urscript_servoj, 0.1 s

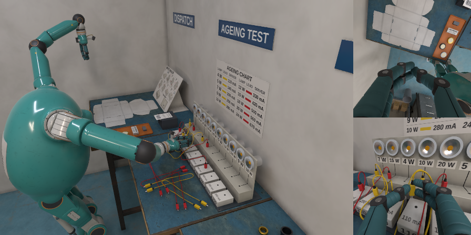R joints 68 62 -89 103 -37 -62 -150, 630 -235 96, 99 9 -7, 9 -99 8, 6, tips 0 -12 145, 12 10 146, -12 12 146. L joints 22 131 7 75 -52 112 -91, 330 511 467, 0 0 -100, 0 -100 0, 0, tips 0 6 145, 12 -3 146, -12 -3 146. Torso joints 460. Base. Camera -40 -1202 824, 47 76 -45, 84 -54 -3
servoj([1.1926, 1.0811, -1.5614, 1.7986, -0.6477, -1.0767, -2.6104]) # right
rq_move(244) # right
set_thumb([0.000, -0.012, 0.145]) # right
set_index([0.012, 0.010, 0.146]) # right
set_middle([-0.012, 0.012, 0.146]) # right
servoj([0.3785, 2.2881, 0.1308, 1.3016, -0.9110, 1.9604, -1.5890]) # left
rq_move(255) # left
set_thumb([0.000, 0.006, 0.145]) # left
set_index([0.012, -0.003, 0.146]) # left
set_middle([-0.012, -0.003, 0.146]) # left
set_torso([0.460])
set_base([0.000, 0.000, 0.0000])

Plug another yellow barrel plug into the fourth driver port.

servoj([1.1763, 1.0561, -1.5727, 1.7407, -0.7115, -1.0770, -2.5984]) # right
rq_move(255) # right
set_thumb([0.000, -0.004, 0.142]) # right
set_index([0.012, 0.004, 0.144]) # right
set_middle([-0.012, 0.006, 0.144]) # right
rq_move(254) # left
set_thumb([0.000, 0.004, 0.144]) # left
set_index([0.012, -0.002, 0.146]) # left
set_middle([-0.012, -0.002, 0.146]) # left
